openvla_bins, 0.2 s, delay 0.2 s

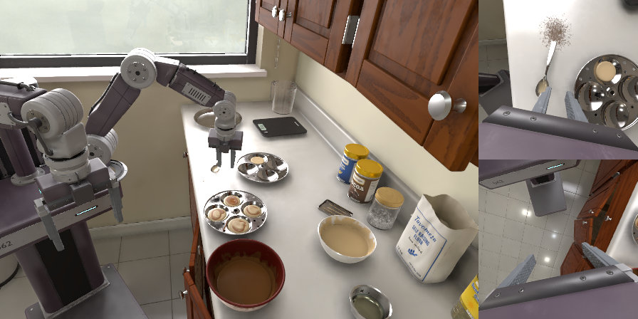R -312 143 629, -5 83 55, 74 -34 58, 110. L -47 14 1089, -2 67 74, 99 10 -6, 34. Camera 652, 5 -83 -55

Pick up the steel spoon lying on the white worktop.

128 128 128 128 128 128 255 122 124 137 128 128 128 79
